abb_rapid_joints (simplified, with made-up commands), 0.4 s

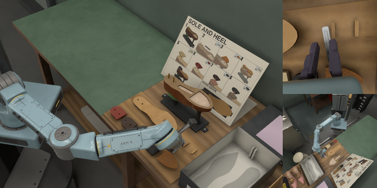R joints 40 86 95 56 136 -82 -18, 777 -78 37, 32 47 -82, 83 -56 0, 20. Torso joints 419. Base. Camera 752 -812 1073, -12 67 -73, 98 17 0
MoveAbsJ [39.5,86.1,95.4,56.5,136.4,-82.3,-17.6], v10, fine, tool0;
g_MoveTo 19.7;
Set_torso [419.3];
Set_base [0.0,0.0,0.0];

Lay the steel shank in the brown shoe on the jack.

MoveAbsJ [39.9,87.6,94.8,57.2,135.1,-80.7,-18.8], v60, fine, tool0;
Set_base [0.1,-0.1,0.0];
